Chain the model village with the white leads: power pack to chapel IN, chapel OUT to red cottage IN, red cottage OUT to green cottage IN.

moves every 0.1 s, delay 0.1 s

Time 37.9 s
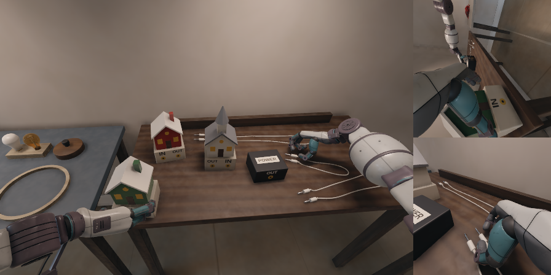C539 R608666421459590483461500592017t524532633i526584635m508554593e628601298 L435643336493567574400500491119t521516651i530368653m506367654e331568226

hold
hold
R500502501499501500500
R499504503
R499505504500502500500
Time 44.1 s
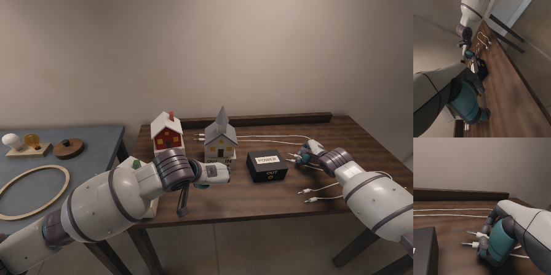C539 R609665414476589538552479583000t524543633i527569636m509556579e637620260 L504637362488587547404502472045t521474653i530410654m506409654e385617286

R504500475503519496500e478526479 L540492525498497499500
R503502472502519496500 L541494525498498499500
R501501471502518496500 L542494524498498499500
R495502468501518496500 L541496523498498500500
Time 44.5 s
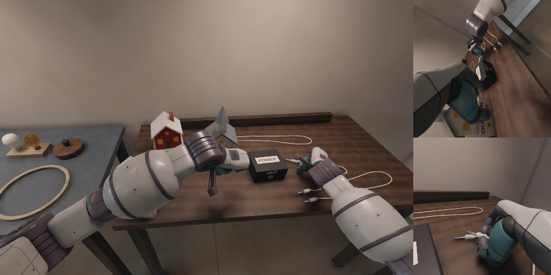C539 R611665404492588547571472564000t524543633i527569636m509556579e628631250 L521634373488589543405502468047t521475654i530408655m506408655e404617299

R490501466501519496500e471525484 L541496523499498500500
R481500463501519496500e467524486 L541497524499498499500
R472499460501518495500e463525487 L541499525499498500500
R464496461500517496500e460523491 L541499525500498500500
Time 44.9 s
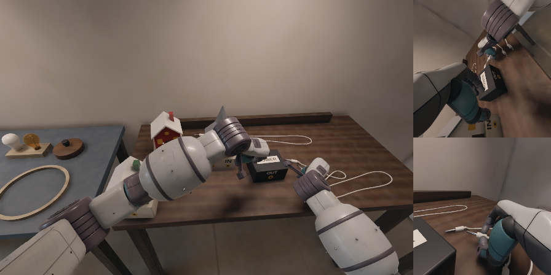C539 R607664389509586550584466543000t524543633i527569636m509556579e616641242 L539633382486591540406501465047t521475654i530408655m506408655e424615309

R459499462499515496500e459522494 L540503525500498500500
R457497466500514497500e459519497 L538503527501498500500
R456499468499513497500e459517498 L537505527500498500500
R456500475499511497500e460514502 L533509523e532483511
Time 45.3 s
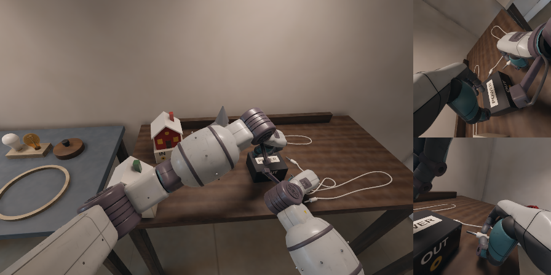C539 R594662375523584549589461525000t524543633i527569636m509556579e600650237 L554633392485591538407500462047t521475654i530408655m506408655e443610315

R458506481499508498500e462512504 L526518518e518479514
R463512490499506499500e468510505 L514524512501499500500e504481512
R471515499 L505524507e497486509
R482511503 L500517503e494492505
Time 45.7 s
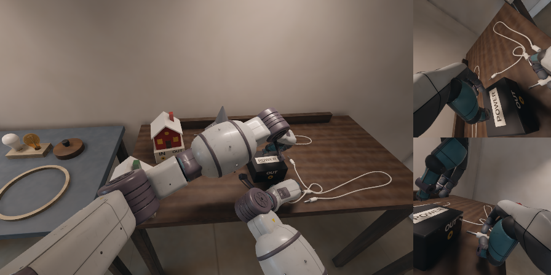C539 R577662365532583546590459512000t524543633i527569636m509556579e585655238 L567638401483591537408499461047t521475654i530408655m506408655e453602321

R493506501t503514493i503486491m500500499
R498501500499500500500t503510495i502490493m500500498
Rt503507497i502492495
Rm501500500
